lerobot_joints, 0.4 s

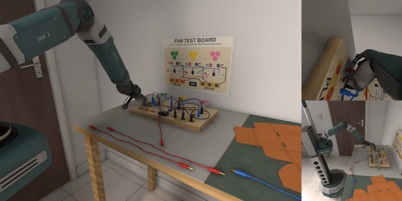R joints 5 58 86 -26 -61, 789 -92 38, 51 -58 -64, 78 63 5, 0, tips 17 36 106, 22 57 107, 7 45 68. Torso joints 596. Base. Camera -124 -415 364, 90 30 -31, 31 -95 -3
{"j1.pos": 5.5, "j2.pos": 58.5, "j3.pos": 86.2, "j4.pos": -26.0, "j5.pos": -61.2, "grip.pos": 0, "thumb_x.pos": 16.9, "thumb_y.pos": 35.6, "thumb_z.pos": 105.8, "index_x.pos": 21.5, "index_y.pos": 57.1, "index_z.pos": 106.9, "middle_x.pos": 6.5, "middle_y.pos": 44.6, "middle_z.pos": 68.4, "t1.pos": 596.0, "forward.pos": 0.0, "left.pos": 0.0, "turn_left.pos": 0.0}

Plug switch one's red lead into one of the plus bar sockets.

{"j1.pos": 4.7, "j2.pos": 55.4, "j3.pos": 89.8, "j4.pos": -26.6, "j5.pos": -61.2, "grip.pos": 12, "thumb_x.pos": 17.4, "thumb_y.pos": 27.9, "thumb_z.pos": 106.9, "index_x.pos": 17.3, "index_y.pos": 65.8, "index_z.pos": 107.2, "middle_x.pos": 6.5, "middle_y.pos": 43.3, "middle_z.pos": 73.7, "t1.pos": 596.5, "forward.pos": 0.1, "left.pos": 0.0, "turn_left.pos": 0.0}
